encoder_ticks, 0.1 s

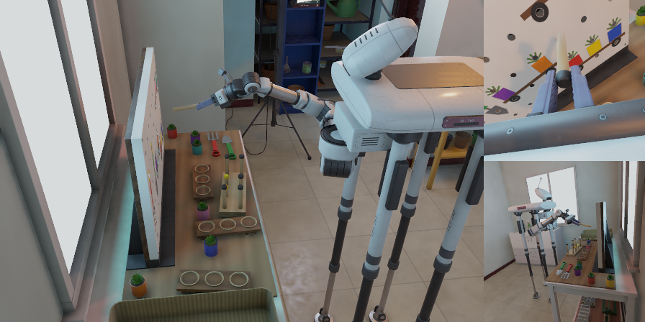R joints 106 86 -63 116 -104 58 41, 690 -357 348, 87 -16 -47, -30 -92 -25, 19. Torso joints 618. Base. Camera 679 1201 1116, -8 -83 -55, -100 9 0
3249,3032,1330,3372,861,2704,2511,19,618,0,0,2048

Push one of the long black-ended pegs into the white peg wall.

3242,2990,1321,3340,876,2632,2354,0,618,0,0,2048
